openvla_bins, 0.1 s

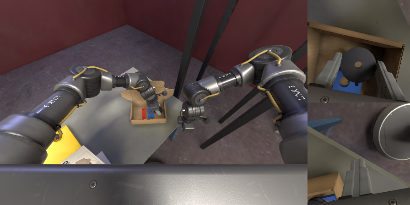R 168 142 657, 1 55 83, 1 83 -55, 0. L 35 47 787, 34 52 79, 5 82 -56, 54. Base. Head 0 56. Camera 765, 0 -56 -83

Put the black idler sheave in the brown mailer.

128 128 128 128 128 128 1 128 134 138 128 128 128 103 128 128 128 128 128
